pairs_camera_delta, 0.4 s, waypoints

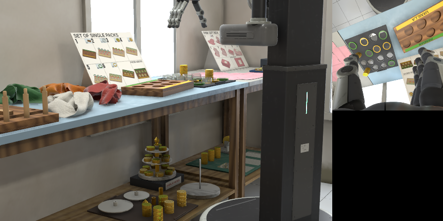R 109 -419 2261, 1 99 17, -83 10 -55, 152, tips 0 -92 176, 30 90 178, 0 90 178, -30 90 178. Base. Camera 277, -1 -99 -17

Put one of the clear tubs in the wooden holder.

base forward=+14 left=+0 turn_left=-1.5
